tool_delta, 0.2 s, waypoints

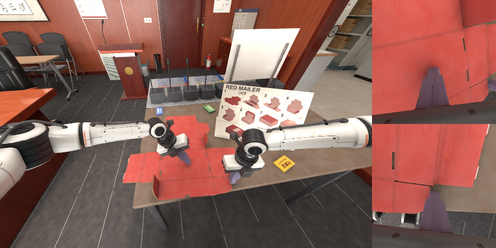R 201 540 235, 1 100 0, 100 -2 7, 0. L 9 537 325, 45 89 2, 89 -45 2, 0. Base. Head -4 42. Camera 552, 0 67 74, 100 0 0

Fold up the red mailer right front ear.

R502491499516499499501 L499493512501500500505 B500500500
